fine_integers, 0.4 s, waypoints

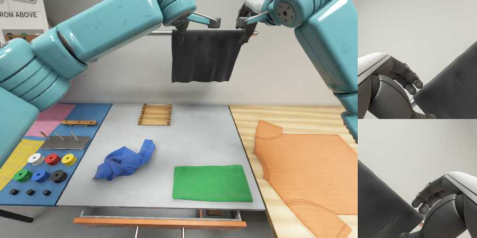R 688 -199 1174, 57 -1 -82, 82 0 57, 45, tips 15 17 124, 21 77 125, 4 77 125. L 690 -5 1174, 58 0 -82, -82 1 -58, 46, tips 15 -16 124, 21 -77 125, 4 -77 125. Base. Head 0 45. Camera 179 0 1292, 71 0 -71, 0 -100 0
68848,-19897,117412,18771,18658,5837,4543,1457,1677,12421,2107,7730,12523,376,7709,12503,68991,-499,117408,-18656,18776,-5935,4586,1487,-1634,12416,2119,-7719,12491,433,-7722,12507,0,0,0,10,7846

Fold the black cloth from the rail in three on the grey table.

71591,-19899,117447,18746,18648,5872,4543,1466,1659,12422,2103,7734,12521,380,7713,12499,71825,-589,117497,-18593,18859,-5964,4568,1496,-1678,12416,2115,-7724,12488,436,-7727,12503,-9,-1,0,26,7840
